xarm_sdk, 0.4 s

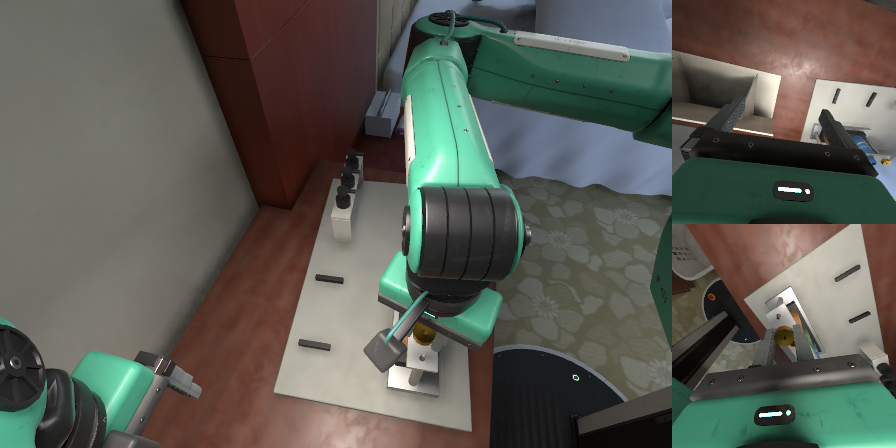R 435 54 993, 0 0 -100, 96 -29 0, 27. L 662 253 1061, 0 0 -100, 0 -100 0, 110. Camera 472 228 1414, 22 -59 -78, -96 -26 -7
right.set_servo_cartesian([434.7, 54.2, 993.4, -179.9, 0.1, 72.9])
right.set_gripper_position(207)
left.set_servo_cartesian([662.4, 253.3, 1061.4, -180.0, 0.1, 0.1])
left.set_gripper_position(850)

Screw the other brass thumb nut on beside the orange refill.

right.set_servo_cartesian([428.7, 64.6, 964.1, -179.6, 0.0, 78.9])
right.set_gripper_position(7)
left.set_servo_cartesian([662.6, 252.7, 1061.5, -179.9, 0.1, 0.1])
